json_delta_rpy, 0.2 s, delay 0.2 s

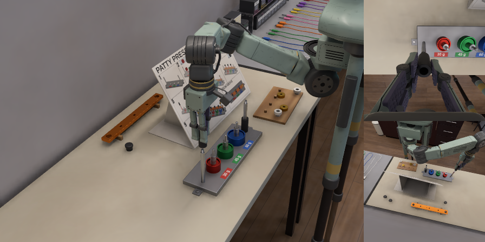R 402 503 1057, 0 0 -100, 0 -100 0, 22. Base. Camera -70 1346 1756, 44 -70 -56, -86 -51 -4

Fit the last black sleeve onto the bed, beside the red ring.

{"arm": {"position": {"x": 0.1, "y": 0.3, "z": -22.8}, "grip": 0.16}}
